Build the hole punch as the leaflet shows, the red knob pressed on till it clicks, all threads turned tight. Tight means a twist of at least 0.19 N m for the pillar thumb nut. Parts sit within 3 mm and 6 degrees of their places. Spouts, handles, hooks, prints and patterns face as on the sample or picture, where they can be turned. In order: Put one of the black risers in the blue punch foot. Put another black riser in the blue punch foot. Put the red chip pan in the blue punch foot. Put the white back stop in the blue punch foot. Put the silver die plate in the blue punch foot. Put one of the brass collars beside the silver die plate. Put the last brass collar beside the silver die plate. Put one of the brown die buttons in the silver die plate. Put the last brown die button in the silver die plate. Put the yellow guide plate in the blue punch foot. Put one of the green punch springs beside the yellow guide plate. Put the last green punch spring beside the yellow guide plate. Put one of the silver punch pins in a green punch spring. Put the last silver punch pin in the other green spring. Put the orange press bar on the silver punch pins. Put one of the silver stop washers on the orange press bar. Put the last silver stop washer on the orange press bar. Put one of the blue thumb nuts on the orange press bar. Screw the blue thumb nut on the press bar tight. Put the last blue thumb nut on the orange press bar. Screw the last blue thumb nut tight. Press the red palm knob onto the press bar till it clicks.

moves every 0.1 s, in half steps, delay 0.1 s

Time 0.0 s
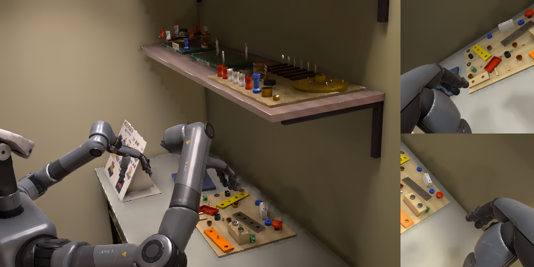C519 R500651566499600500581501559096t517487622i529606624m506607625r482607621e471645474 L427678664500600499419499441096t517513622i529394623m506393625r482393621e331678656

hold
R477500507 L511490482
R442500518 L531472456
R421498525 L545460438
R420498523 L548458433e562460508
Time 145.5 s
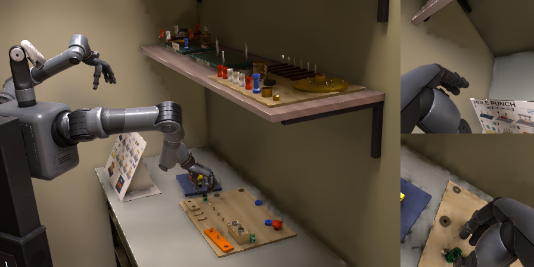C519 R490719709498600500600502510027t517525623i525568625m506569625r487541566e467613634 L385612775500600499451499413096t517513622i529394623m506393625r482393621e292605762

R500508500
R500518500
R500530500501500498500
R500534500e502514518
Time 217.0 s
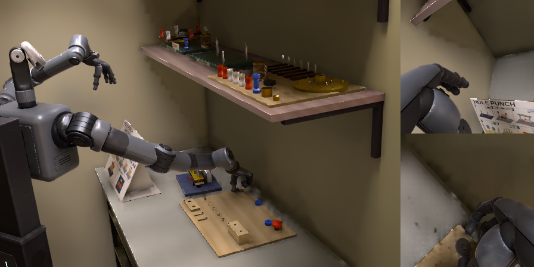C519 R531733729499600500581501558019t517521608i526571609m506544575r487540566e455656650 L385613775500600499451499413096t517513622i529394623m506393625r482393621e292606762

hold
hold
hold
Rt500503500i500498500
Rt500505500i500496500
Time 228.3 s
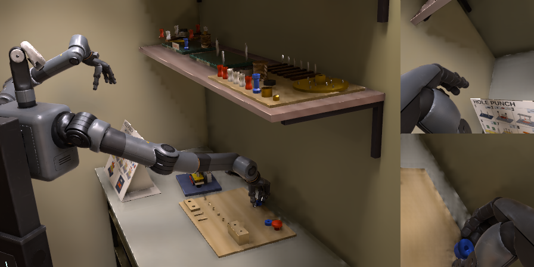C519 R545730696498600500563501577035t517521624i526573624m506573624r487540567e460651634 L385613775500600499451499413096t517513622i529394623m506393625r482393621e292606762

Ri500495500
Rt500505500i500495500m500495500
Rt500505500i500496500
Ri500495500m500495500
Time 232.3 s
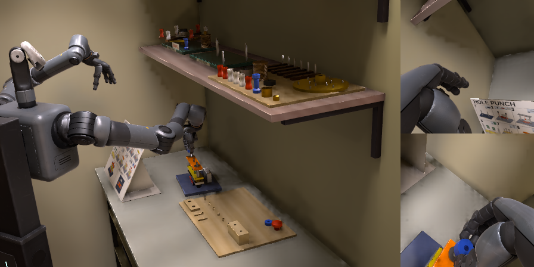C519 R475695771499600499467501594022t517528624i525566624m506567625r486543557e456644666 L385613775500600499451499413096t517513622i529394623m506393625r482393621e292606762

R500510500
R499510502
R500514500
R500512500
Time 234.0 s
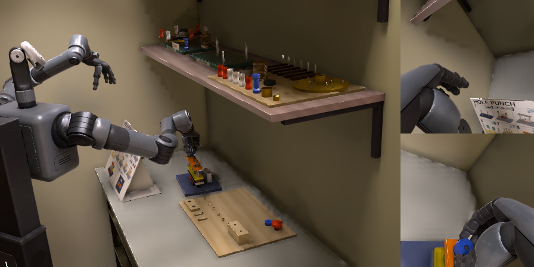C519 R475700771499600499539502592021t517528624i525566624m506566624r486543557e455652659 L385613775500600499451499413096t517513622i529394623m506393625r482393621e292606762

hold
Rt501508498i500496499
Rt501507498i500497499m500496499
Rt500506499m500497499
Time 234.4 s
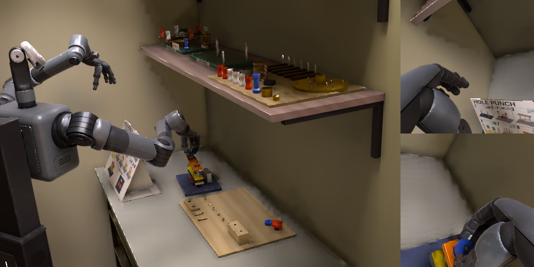C519 R475700771499600500558500581022t517528624i525566624m506566624r486543557e453654660 L385613775500600499451499413096t517513622i529394623m506393625r482393621e292606762

Rt500502500i500499500m500499500
Rt500499500i500501500m500501500
Rt500499500m500501500
Rt500498500i500502500m500502500
Rt500498500i500502500m500502500
Rt500493500i501506500m500506500r500499502
Rt500494500m500504500r500499505
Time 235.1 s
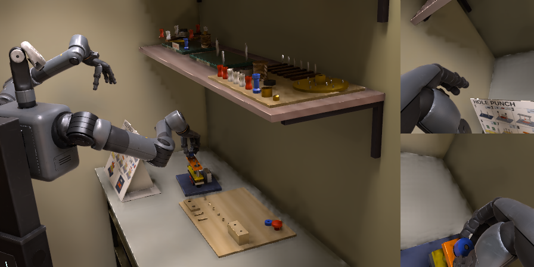C519 R475700771499600500558501581027t517525624i526569624m506569624r486543557e453654660 L385613775500600499451499413096t517513622i529394623m506393625r482393621e292606762

Rt500496500m500503500r500499505
Rm500501500r500499506
Rr500499505
R497500501r500499504 L498500499
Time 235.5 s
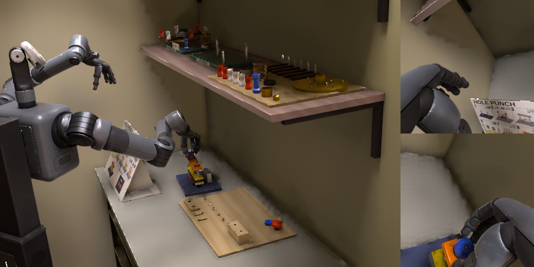C519 R475700771499600500558500581037t517520624i526574624m506573624r487541563e453654660 L385613775500600499451499413096t517513622i529394623m506393625r482393621e292606762

hold
Rr500500501
L500500500
R500500504
R498500527499500502500
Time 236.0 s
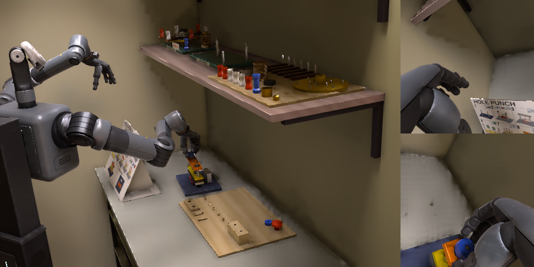C519 R475700771499600500558500581037t517520624i526574624m506573624r487540566e453654660 L385613775500600499451499413096t517513622i529394623m506393625r482393621e291606762

R500502549
R515500553
R535500542
R551502507t498505499
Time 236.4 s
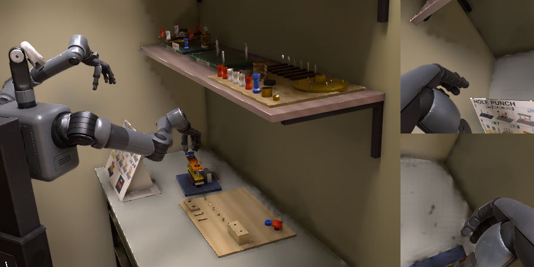C519 R476700781498600499558501582040t519517624i526574624m506573624r487540566e449652670 L385613775500600500451500413096t517513622i529394623m506393625r482393621e291606762

R552502471e519490480 L505500498
R530502447
R493502441t496496500
R462504459t498493501 L500498496
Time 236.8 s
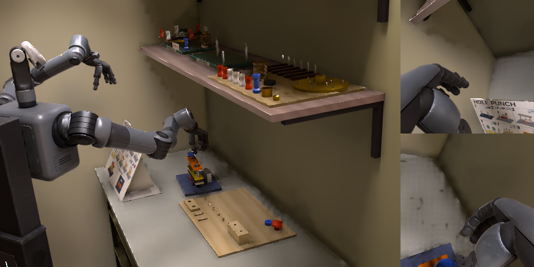C519 R484700776499600500558501581030t516527622i526574624m506573624r487540566e451650668 L386613775500600499451499413096t517513622i529394623m506393625r482393621e291606762

R448502490t499492501
R455500521t501494501 L494500504
R471502540 L495500507
R495502545 L499502504
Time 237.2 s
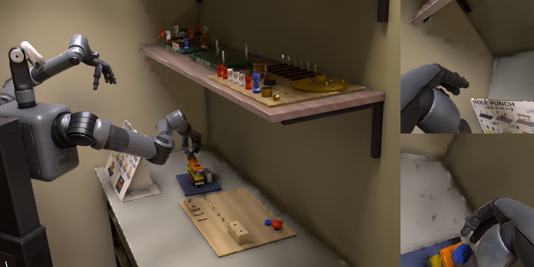C519 R475700775499600500558501581041t514516624i526574624m506573624r487540566e452653663 L385613775500600500451500413096t517513622i529394623m506393625r482393621e292606762

R519500540t503503500
R539500522t502505500
R551500503t500506500
R545500475t498505500 L503498497
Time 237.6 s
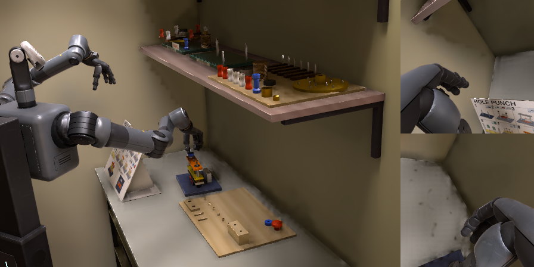C519 R479700783498600500558501582039t520518624i526574624m506573624r487540566e448650673 L385613776500600499451499413096t517513622i529394623m506393625r482393621e291606762

R528500451t496502500
R502502447 L504498495
R477504456t497494500
R459502477500500500500t499493500e511510468
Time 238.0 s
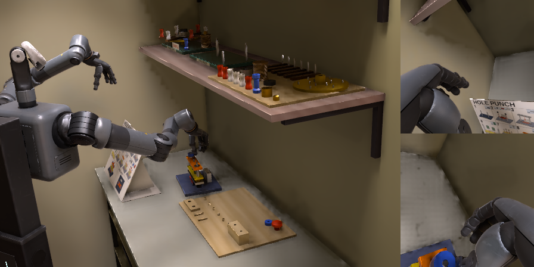C519 R484700774499600500558501581032t516525623i526574624m506573624r487540566e452651666 L386613775500600499451499413096t517513622i529394623m506393625r482393621e292606762

R454500501t500494500 L495500502
R461500523t501496500 L494500504
R476502538
R496502542t503501500
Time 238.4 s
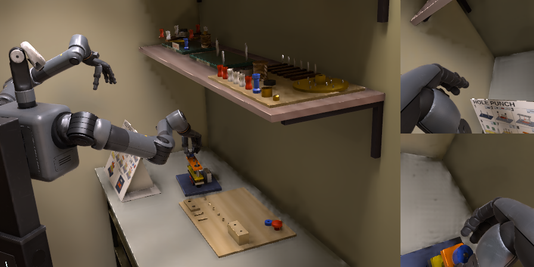C519 R475701775499600500558501581041t514516623i526574624m506573624r487540566e452653663 L385613775500600500451499413096t517513622i529394623m506393625r482393621e292606762

R517500539t503504500
R537500526t502506500
R550500505t500507500
R545500475 L503500497
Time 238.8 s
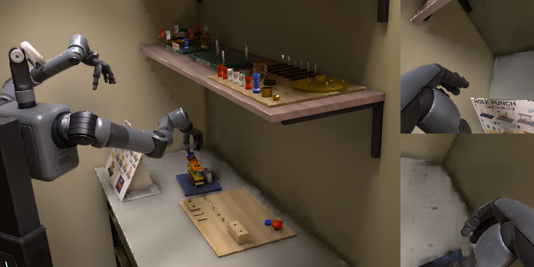C519 R479701783498600500558501581038t520518624i526574624m506573624r487540566e448651673 L385613776500600499451499413096t517513622i529394623m506393625r482393621e291606762

R528500451t497502500
R502502447
R476504458t497495501
R459502479t499493501
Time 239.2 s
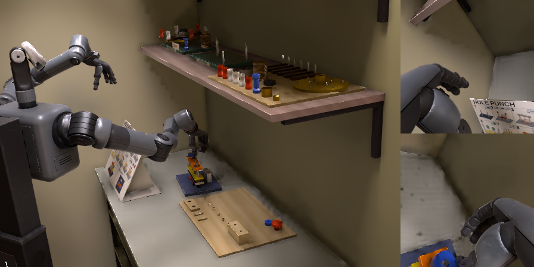C519 R484701774499600500558501581031t516526623i526574624m506573624r487540566e452651666 L386613775500600499451499413096t517513622i529394623m506393625r482393621e292606762

R454500501t500493501
R461500523 L494502504
R475502537
R496502542t503502500
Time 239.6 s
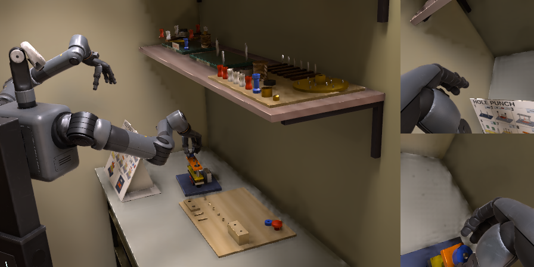C519 R475701775499600500558501581042t514515624i526574624m506573624r487540566e452654663 L385613775500600500451499413096t517513622i529394623m506393625r482393621e292606762

R516500541t503504500 L501500503
R537500526t502506499
R551500503t500506499 L504500500
R543500474t498505499e517492479
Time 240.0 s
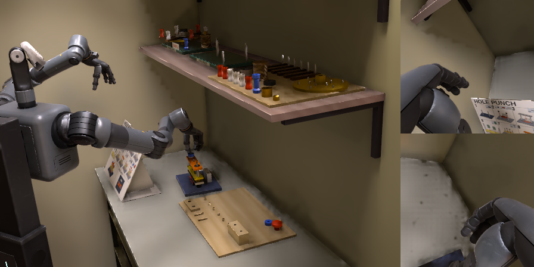C519 R479701783498600500558501581038t520518624i526574624m506573624r487540566e448651673 L385613776500600499451499413096t517513622i529394623m506393625r482393621e291606762

R526500452e528502451
R502502447t497499500 L502498494
R477504456t497495501
R459502479t498493501
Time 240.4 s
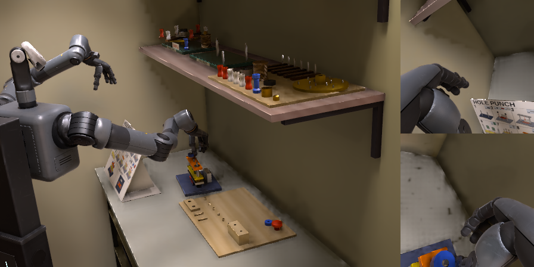C519 R484701774499600500559501581031t517526623i526574624m506573624r487540566e452651666 L386613775500600499451499413096t517513622i529394623m506393625r482393621e292606762

R454502501t499494501 L495500502
R458500524t501495500 L494500504
R472500538t503498500
R493500549
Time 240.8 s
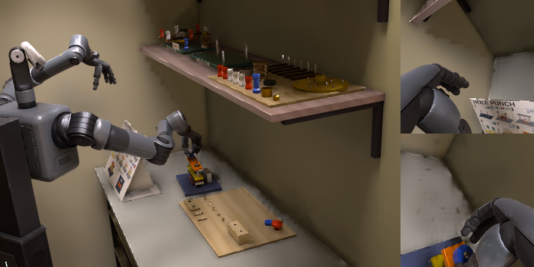C519 R475701775499600500558501581041t514516624i526574624m506573624r487540566e452653663 L385613775500600500451499413096t517513622i529394623m506393625r482393621e292606762

R516500547t503504500
R540500529t502505500
R552500504t501504500
R544498470t499502500 L503500497
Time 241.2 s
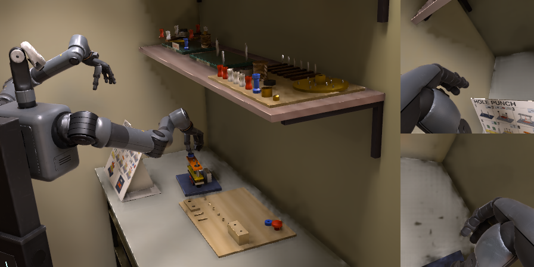C519 R480701783499600499558501581038t518519624i526574624m506573624r487540566e448650674 L385613776500600499451499413096t517513622i529394623m506393625r482393621e292606762

R523498447
R496502445
R473502459t499495500e518512449
R458502481e509508471
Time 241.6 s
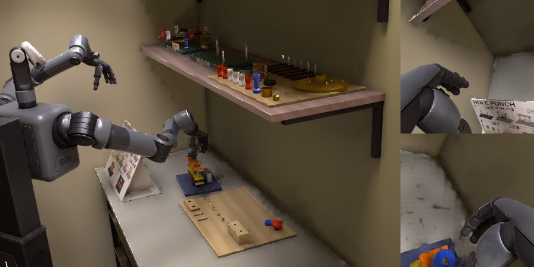C519 R483701773499600500558501581034t516523623i526574624m506573624r487540566e452652666 L386613775500600499451499413096t517513622i529394623m506393625r482393621e292606762

R455500499t501496500
R469500507t502498501 L494500504
hold
R499500502t500501500 L500500500
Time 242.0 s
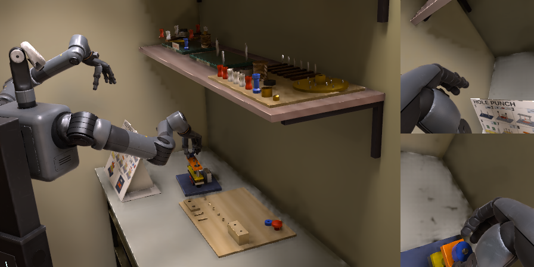C519 R476701773499600500558501581039t517518624i526574624m506573624r487540566e453653662 L385613775500600499451499413096t517513622i529394623m506393625r482393621e292606762

Rt500502500
R501500498 L503500497
Rt500502500
R499500497500484500500
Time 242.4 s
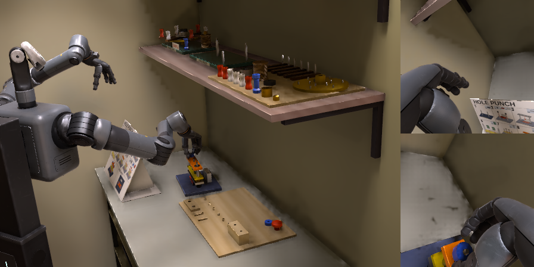C519 R476701773499600500558501581038t517519624i526574624m506573624r487540566e453653662 L385613775500600499451499413096t517513622i529394623m506393625r482393621e292606762

R498500495502454501500
R497498492502434501500
R495498491500428500500
R496496494500444500500
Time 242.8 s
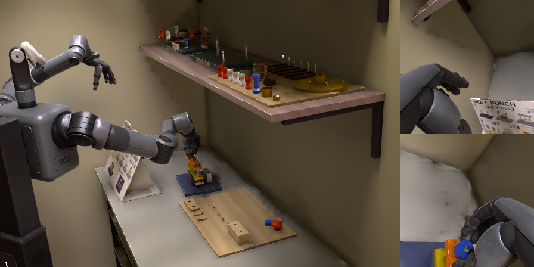C519 R475702771498600500525501597037t517520624i526574624m506573624r487540566e455651659 L385613775500600499451499413096t517513622i529394623m506393625r482393621e292606762

R498498499500474500500
hold
hold
R498498499
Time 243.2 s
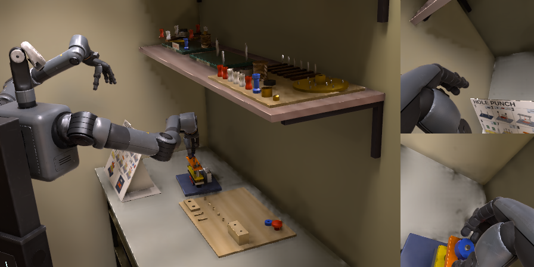C519 R475701771499600499507501600037t517520624i526574624m506573624r487540566e456648659 L385613775500600499451499413096t517513622i529394623m506393625r482393621e292606762

Rt500506500i500496500m500495500
hold
Ri500496500m500495500
Rt500505500i500496500m500495500
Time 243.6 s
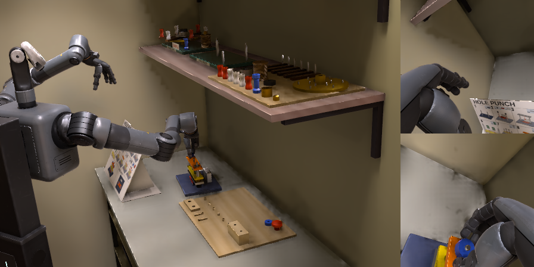C519 R475701771499600500507501600028t517525624i526570624m506569624r487540566e456648659 L385613775500600499451499413096t517513622i529394623m506393625r482393621e292606762

R500500500t500505500i500496500m500495500
Rt500499500i500496500m500495500
Ri500496500m500500499
Rt500507499i500499500m500497499
Rt502519495i500495498m500493497r500500498
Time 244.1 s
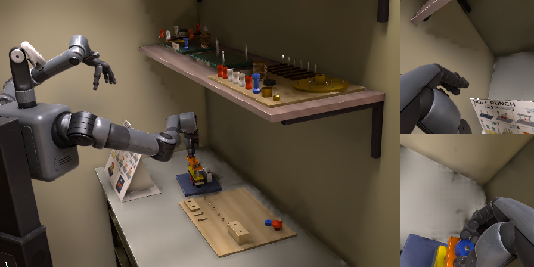C519 R475701771499600500507501600025t517525624i525566625m506566625r487540566e456648659 L385613775500600499451499413096t517513622i529394623m506393625r482393621e292606762

Rt503528491i499490497m500488496r500500497
Rt502522493i499492498m500490497
Rm500490496r500500497
Ri499491498r500500497
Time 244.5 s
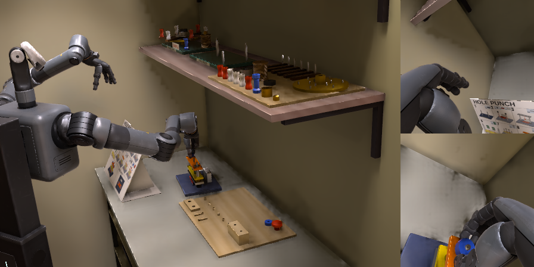C519 R475701771499600499507501600021t517528624i525566624m506566625r487540564e456649659 L385613775500600499451499413096t517513622i529394623m506393625r482393621e292606762

hold
Rr500500497
R500500500500514500500
R500500500499542502500
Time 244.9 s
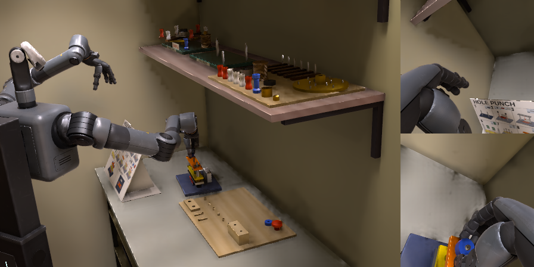C519 R475701771499600500507501600021t517528624i525566625m506566624r487540561e456649659 L385613775500600499451499413096t517513622i529394623m506393625r482393621e292606762

R500500500500562500500r500501498
R500500500498570499500
R502500501498570499500r500501498
R502500501500570500500m500489496r500501499
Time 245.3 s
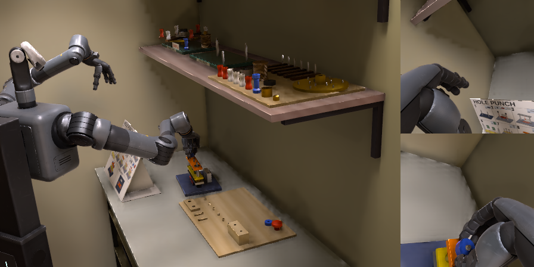C519 R475701771498600499547501588021t516528623i525565625m506566625r487541558e454653659 L385613775500600499451499413096t517513622i529394623m506393625r482393621e292606762

R503500499500570500500e478510534
R503500499500570500500t505522493i499492497m500488495r500501499
R503500497500570500500t507524492i499491497m500486495
R503500497500570500500t508527490i499490496m500485494
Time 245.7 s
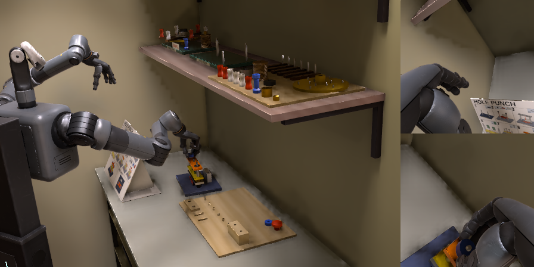C519 R475701772498600501585501553020t513529623i525564624m506567625r486542557e449656667 L385613776500600499451499413096t517513622i529394623m506393625r482393621e292606762

R502500494498556499500t508528490m500484494
R502500494498528499500 L501498496
Rt509528490m500483493
hold
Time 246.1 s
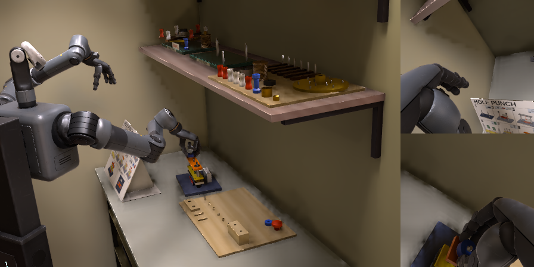C519 R475701772499600501598501519019t512529623i525562623m506567625r486543556e443656675 L385613776500600499451499413096t517513622i529394623m506393625r482393621e292606762

hold
R501500492500516500500t511528490
R501500492499530502500
R503500493499536502500
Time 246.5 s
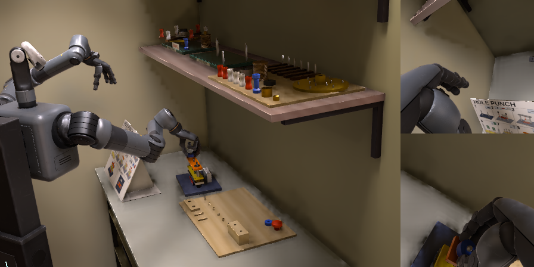C519 R475701772499600501599501514019t513529623i525562623m506567625r486543556e442656676 L385613776500600499451499413096t517513622i529394623m506393625r482393621e292606762

R501500492500534500500 L498498495
R502500490498522499500
hold
Rt511528490i499492498m500482493
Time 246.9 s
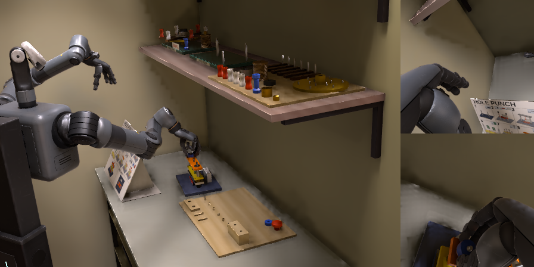C519 R475701773500600501600500494019t513529623i525562623m506568625r486543556e438654682 L385613776500600499451499413096t517513622i529394623m506393625r482393621e292606762

R499500491
Rt509522493i499494498m500486495
Rt503507498i500498499m500495498
R501502492t500499500i500500499m500501500
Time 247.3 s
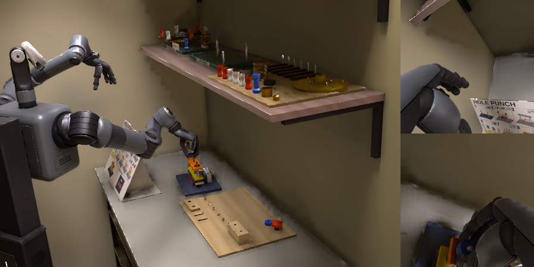C519 R475701773500600501600500493019t514529623i525562624m506568625r486543556e437654683 L385613776500600499451499413096t517513622i529394623m506393625r482393621e292606762

Rt500499500i500501500
R501500492t501499500i500502500m500502500
R501488492t501498500i500502500m500502500
R502474490t501493500i501506500m500505500r500499502
